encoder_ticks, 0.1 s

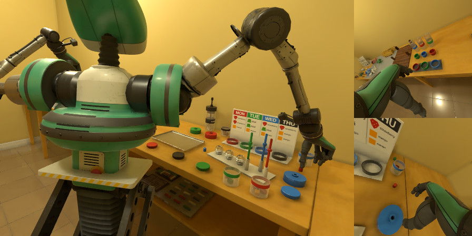R joints 15 137 -78 103 -55 1 -151, 198 -729 88, 0 -1 -100, 50 -87 1, 72, tips 15 4 124, 23 90 125, 6 90 125, -10 40 66, -22 39 59. L joints -6 82 59 123 90 -99 26, 378 382 340, 0 0 -100, -100 0 0, 96, tips 15 12 123, 21 -106 124, 4 -106 125, -13 -107 122, -28 -104 102. Torso joints 233. Base. Camera -507 -305 408, 96 14 -25, 15 -99 5
2220,3604,1165,3222,1423,2055,333,72,15,4,124,23,90,125,6,90,125,-10,40,66,-22,39,59,1975,2985,2718,3443,3071,925,2347,96,15,12,123,21,-106,124,4,-106,125,-13,-107,122,-28,-104,102,233,0,0,2048

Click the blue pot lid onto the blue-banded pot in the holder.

2151,3664,1118,3338,1404,1936,385,72,15,3,124,23,91,125,6,90,125,-10,40,66,-21,39,59,1975,2986,2717,3442,3071,926,2347,96,15,12,123,21,-106,124,4,-106,125,-13,-107,122,-28,-104,102,233,0,0,2048
